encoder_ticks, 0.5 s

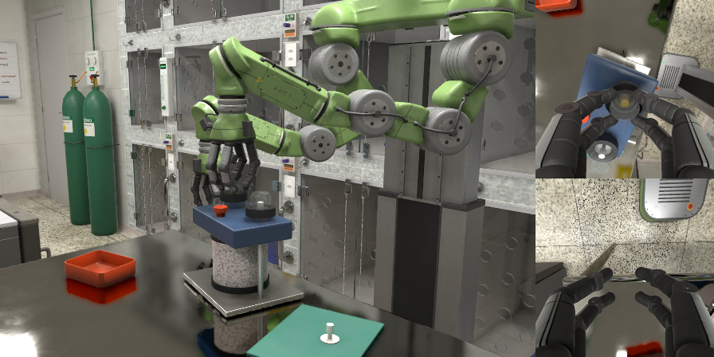R joints 30 -38 88 64 119 149 -1, 377 -371 987, 0 0 -100, 0 100 0, 28, tips 18 -22 147, 18 21 146, -18 21 146, -18 -21 146. L joints -34 25 66 25 110 159 151, 519 -98 1108, -1 0 -100, -99 -12 1, 18, tips 19 17 146, 18 -17 146, -18 -16 145, -18 16 145. Torso joints 781. Base. Camera 1164 697 1315, -67 -72 -19, -73 68 0
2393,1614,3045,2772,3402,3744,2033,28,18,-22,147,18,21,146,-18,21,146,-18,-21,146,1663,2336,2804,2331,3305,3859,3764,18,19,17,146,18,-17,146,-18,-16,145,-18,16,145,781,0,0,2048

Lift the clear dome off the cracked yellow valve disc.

2392,1613,3045,2773,3402,3745,2033,28,18,-22,147,18,22,146,-18,22,146,-18,-22,146,1663,2343,2815,2317,3291,3874,3770,3,18,10,143,18,-5,141,-18,-6,141,-18,5,141,781,0,0,2048
